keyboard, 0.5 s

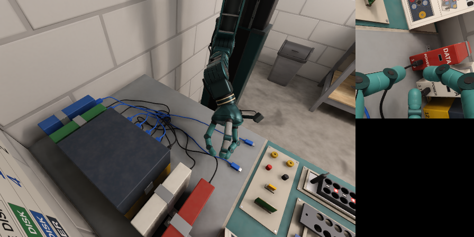R 145 450 243, -20 48 -86, -88 -46 -5, 27, tips 0 -22 152, 19 11 152, -19 11 152. Base. Camera 542, 2 77 64, 100 -3 0

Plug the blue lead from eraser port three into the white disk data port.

> d23 f30 w44 i4 q28 l1 middle 0 0 1
